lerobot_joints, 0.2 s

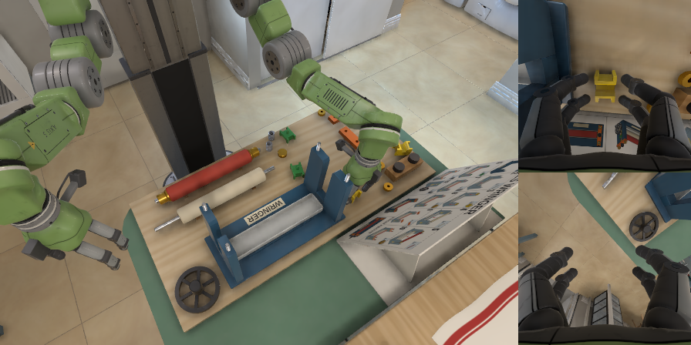R joints 20 2 78 38 105 165 36, 520 -355 259, 0 0 -100, 66 75 0, 90, tips 18 -53 147, 18 53 146, -18 53 146, -18 -53 146. L joints 6 29 10 57 140 118 50, 600 248 45, -1 0 -100, -9 100 0, 46, tips 18 31 147, 18 -31 146, -18 -30 147, -18 31 146. Torso joints 835. Base. Camera 851 -181 800, -48 26 -83, 51 86 -3
{"right_j1.pos": 19.9, "right_j2.pos": 2.2, "right_j3.pos": 77.7, "right_j4.pos": 38.5, "right_j5.pos": 104.8, "right_j6.pos": 165.1, "right_j7.pos": 36.2, "right_grip.pos": 72, "right_thumb_x.pos": 18.4, "right_thumb_y.pos": -53.3, "right_thumb_z.pos": 146.6, "right_index_x.pos": 18.4, "right_index_y.pos": 53.0, "right_index_z.pos": 146.4, "right_middle_x.pos": -18.4, "right_middle_y.pos": 53.0, "right_middle_z.pos": 146.4, "right_ring_x.pos": -18.4, "right_ring_y.pos": -53.0, "right_ring_z.pos": 146.4, "left_j1.pos": 5.7, "left_j2.pos": 28.9, "left_j3.pos": 9.5, "left_j4.pos": 57.2, "left_j5.pos": 140.3, "left_j6.pos": 118.1, "left_j7.pos": 49.9, "left_grip.pos": 36, "left_thumb_x.pos": 18.4, "left_thumb_y.pos": 30.7, "left_thumb_z.pos": 146.6, "left_index_x.pos": 18.4, "left_index_y.pos": -30.8, "left_index_z.pos": 146.3, "left_middle_x.pos": -18.4, "left_middle_y.pos": -30.5, "left_middle_z.pos": 146.6, "left_ring_x.pos": -18.4, "left_ring_y.pos": 30.9, "left_ring_z.pos": 146.4, "t1.pos": 834.8, "forward.pos": 0.0, "left.pos": 0.0, "turn_left.pos": 0.0}

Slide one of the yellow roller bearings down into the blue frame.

{"right_j1.pos": 19.9, "right_j2.pos": 2.2, "right_j3.pos": 77.7, "right_j4.pos": 38.5, "right_j5.pos": 104.8, "right_j6.pos": 165.2, "right_j7.pos": 36.2, "right_grip.pos": 72, "right_thumb_x.pos": 18.4, "right_thumb_y.pos": -53.3, "right_thumb_z.pos": 146.9, "right_index_x.pos": 18.4, "right_index_y.pos": 53.3, "right_index_z.pos": 146.8, "right_middle_x.pos": -18.4, "right_middle_y.pos": 53.3, "right_middle_z.pos": 146.8, "right_ring_x.pos": -18.4, "right_ring_y.pos": -53.3, "right_ring_z.pos": 146.8, "left_j1.pos": 5.6, "left_j2.pos": 28.7, "left_j3.pos": 9.1, "left_j4.pos": 57.3, "left_j5.pos": 140.8, "left_j6.pos": 116.7, "left_j7.pos": 51.1, "left_grip.pos": 28, "left_thumb_x.pos": 18.4, "left_thumb_y.pos": 22.7, "left_thumb_z.pos": 146.6, "left_index_x.pos": 18.4, "left_index_y.pos": -22.8, "left_index_z.pos": 146.3, "left_middle_x.pos": -18.4, "left_middle_y.pos": -22.5, "left_middle_z.pos": 146.6, "left_ring_x.pos": -18.4, "left_ring_y.pos": 22.9, "left_ring_z.pos": 146.4, "t1.pos": 834.8, "forward.pos": -0.1, "left.pos": 0.1, "turn_left.pos": 0.0}
